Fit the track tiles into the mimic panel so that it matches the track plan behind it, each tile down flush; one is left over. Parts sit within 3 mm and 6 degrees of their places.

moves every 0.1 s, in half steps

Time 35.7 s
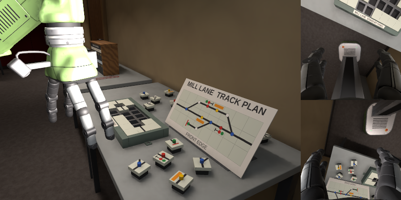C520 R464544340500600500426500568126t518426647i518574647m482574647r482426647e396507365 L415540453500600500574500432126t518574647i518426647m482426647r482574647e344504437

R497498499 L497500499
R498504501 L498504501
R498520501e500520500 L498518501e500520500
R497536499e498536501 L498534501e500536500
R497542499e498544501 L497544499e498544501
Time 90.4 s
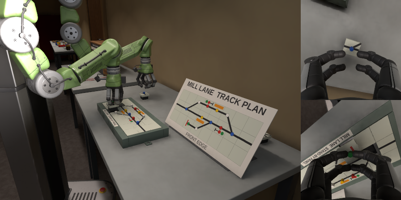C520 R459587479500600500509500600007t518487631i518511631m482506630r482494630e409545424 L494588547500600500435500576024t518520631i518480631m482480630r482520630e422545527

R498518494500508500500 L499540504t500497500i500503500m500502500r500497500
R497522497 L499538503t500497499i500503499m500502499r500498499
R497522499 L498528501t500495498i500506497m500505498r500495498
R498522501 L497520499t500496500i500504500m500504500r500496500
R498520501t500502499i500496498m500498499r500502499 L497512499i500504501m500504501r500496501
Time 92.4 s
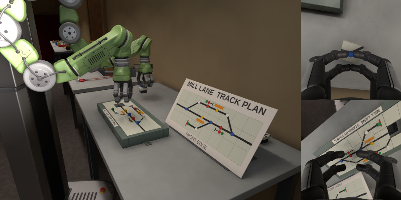C520 R474572449500600501509499600025t518479631i518520631m482520630r482480630e407537423 L492585544500600500451500587007t518511630i518488630m482494629r482506630e421544526

R538486421t500498500i500503500m500503500r500497500 L480476452500568500500
R531498438497498499500t500492500i500508500m500508500r500492500 L477488447500572500500t500495497i500509496m500507496r500493496
R523498455t500488502i500513502m500513503r500487503 L475496447500574500500i500509495m500508496r500492495
R512488473t500487507i500516509m500516509r500484509 L473500448498574501500t500494497i500510495r500491495
R506478486t500488510i500512509m500512509r500488509 L471500448498574501500
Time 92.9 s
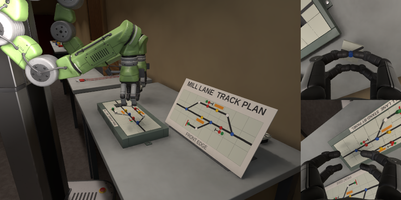C520 R482569434500600501508499600048t518468634i518532634m482532634r482468634e410533424 L486582530500600500517500599007t518511630i518488630m482494630r482506630e413542523

R500484494i500508507m500508507r500492507 L469500449500574500500
Rt500496504 L469500449500572500500
Rt500496502 L467498450498572501500
Rt500499500 L465498450498574501500
L464500453500574500500
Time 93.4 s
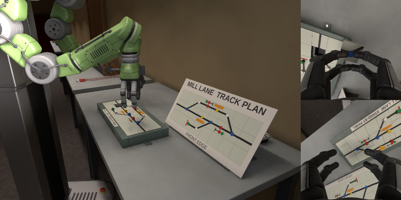C520 R482567433500600500508500600066t518458642i518540641m482540641r482460641e411532424 L478582516500600500577500564007t518511630i518488630m482494630r482506630e404541523

Rt500502499 L464500453500572500500
L463500455499572503500
L463498457499572503500
L461500458498574501500
L462500460498574501500
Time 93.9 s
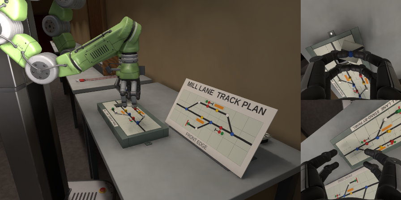C520 R482567433500600500508500600064t518460641i518540641m482540641r482460641e411532424 L468582503500600501600500498007t518511630i518488630m482494630r482506630e397538526

L463498461498572501500
L463498463498572501500
L469500468498564501500
L473502473500556500500
L479510479500544500500
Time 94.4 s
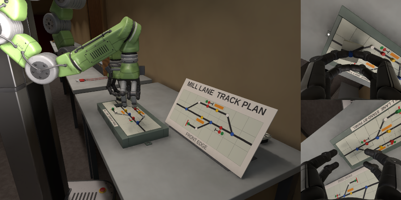C520 R482567433500600500508500600064t518460641i518540641m482540641r482460641e411532424 L459582494500600501579501439007t518511630i518488630m482494630r482506630e393536530

L485518486498530501500
L489522493498518501500t500495497i500508496m500507496r500493496
L494520495500510500500t500497499i500505498m500504498r500496498
L497510499
hold
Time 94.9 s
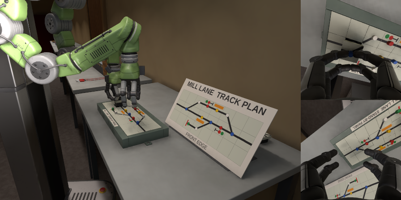C520 R482567434500600500508500600064t518460641i518540641m482540641r482460641e411532424 L457587492500600501567501426007t518511631i518488631m482494630r482506630e393537531

hold
hold
L499508498
L501518497497502499500
L502522499
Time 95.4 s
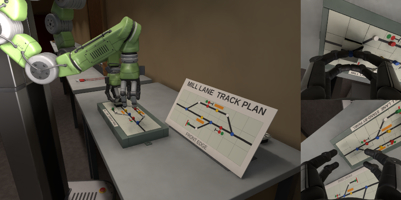C520 R482567433500600500508500600064t518460641i518540641m482540641r482460641e411532424 L457589492500600500567500426007t518511631i518488631m482494630r482506630e392538531

L500522500500500500500
L498522501
L498520501t500497499i500504499m500503499r500497499
L500516500t500499500i500501500m500501500r500499500
L500510500t500501500i500499500m500499500r500501500
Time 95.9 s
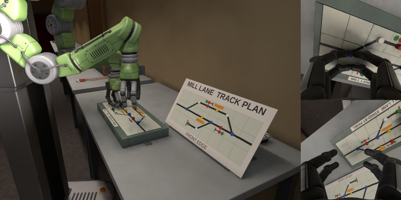C520 R482567433500600500508500600064t518460641i518540641m482540641r482460641e411532424 L457595491500600500567500426008t518511631i518487631m482493631r482506631e392539531

L498504501
Lt500502499i500498499m500498499r500502499
L498494501t500503500i500498500m500498500r500502500
L497486499i500498500m500498500r500502500
L498474494500504500500t500507500i500493500m500490500r500510500
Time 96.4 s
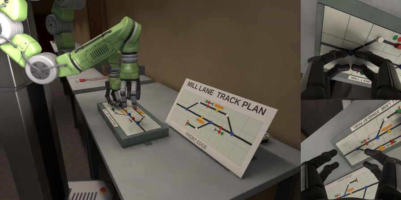C520 R482567433500600500508500600064t518460641i518540641m482540641r482460641e411532424 L457593491500600500567500426014t518515631i518484631m482491630r482509630e392539532

L495462485500512500500m500489500r500511500
L489458472500522500500i500496500
L485458461500530500500t500499500i500502500m500498501r500503501
L487450460500530500500t500504500i500497499m500495500r500506500
L490434468500526500500t500509500i500491500m500490500r500510500
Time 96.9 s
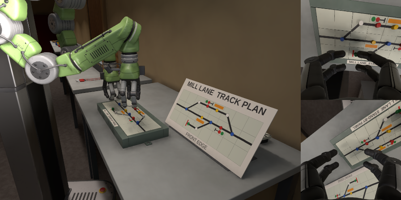C520 R482567433500600500508500600064t518460641i518540641m482540641r482460641e411532424 L454580483500600500548500412026t518522631i518479630m482480630r482521631e396536531

L491400480500516500500t500514503i500485504m500484504r500515504
L494378489500508500500t500514508i500485509m500485509r500515509
L496416495t500512509i500488509m500488509r500512509
L497470499t500507507i500493506m500493506r500507506
L500496500501500502500i500497503m500497503
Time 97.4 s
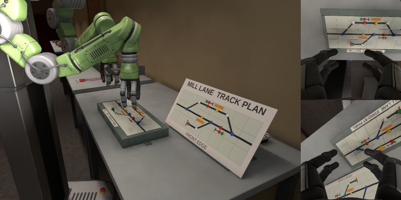C520 R482567433500600500508500600064t518460641i518540641m482540641r482460641e411532424 L453560480501600500543500410064t518540641i518460640m482460640r482539641e400524529

Lr500501501
Lt500502501
Lt500500499
Lt500499499
L498502501t500499499
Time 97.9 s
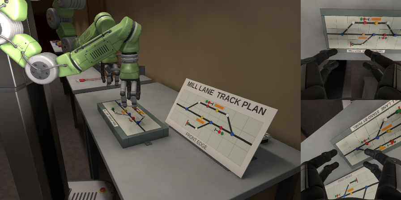C520 R482567433500600500508500600064t518460641i518540641m482540641r482460641e411532424 L454561480500600500543500410064t518540641i518460641m482460641r482540641e400524529

L499502503
hold
hold
hold
hold
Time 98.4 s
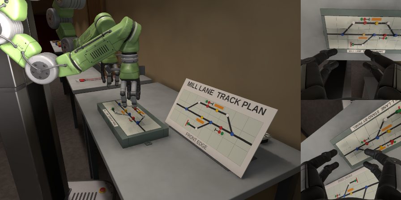C520 R482567433500600500508500600064t518460641i518540641m482540641r482460641e411532424 L454561481500600500543500410064t518540641i518460641m482460641r482540641e400524529

hold
hold
hold
hold
hold
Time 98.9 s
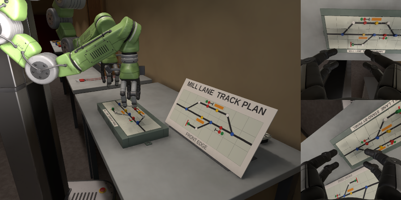C520 R482567433500600500508500600064t518460641i518540641m482540641r482460641e411532424 L454561481500600500543500410064t518540641i518460641m482460641r482540641e400524529

done
